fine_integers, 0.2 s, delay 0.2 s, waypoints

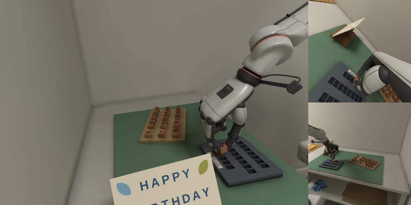R 558 -39 80, -13 -17 -98, 99 -13 -11, 5, tips 22 49 176, 23 85 178, 9 64 89, -14 61 79, -31 59 72. Base. Camera 890 456 431, -25 -91 -34, -95 30 -9
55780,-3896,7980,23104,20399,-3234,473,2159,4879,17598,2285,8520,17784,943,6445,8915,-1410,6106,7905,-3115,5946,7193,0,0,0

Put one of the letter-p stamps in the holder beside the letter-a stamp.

55692,-3914,7316,23083,20441,-3204,0,2356,6626,17049,2520,6860,17239,934,6371,8988,-1432,6150,7870,-3054,5898,7204,-1,-6,-1
